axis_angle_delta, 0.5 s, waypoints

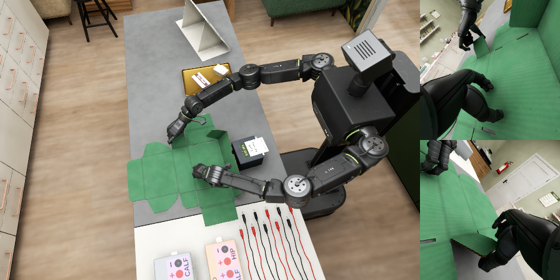R 760 -134 43, 32 3 -95, 74 62 27, 29, tips 12 11 91, 13 68 91, 5 37 62, -8 34 56, -18 33 50. L 661 62 15, 1 0 -100, -58 82 -1, 48, tips 13 -9 104, 19 -68 105, 5 -70 105, -8 -34 55, -17 -33 50. Base. Camera 679 547 1156, -6 -50 -86, -98 20 -4

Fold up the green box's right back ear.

right position: -0.1 7.7 0.2; rotation: -0.68 -0.48 0.55 14.3; gripper: 2.8; thumb: 0.2 0.0 0.0; index: 0.0 0.0 0.0; middle: 0.0 0.0 0.0; ring: 0.0 0.0 0.0; little: 0.0 -0.1 -0.1
left position: -0.1 0.1 -1.6; rotation: 0.53 0.85 -0.03 0.7; gripper: 4.7; thumb: 0.0 -0.4 0.0; index: 0.2 -0.4 0.0; middle: -0.1 -0.3 0.2; ring: 0.0 0.0 -0.1; little: 0.0 0.0 0.0
base: 0.0 0.0 0.0
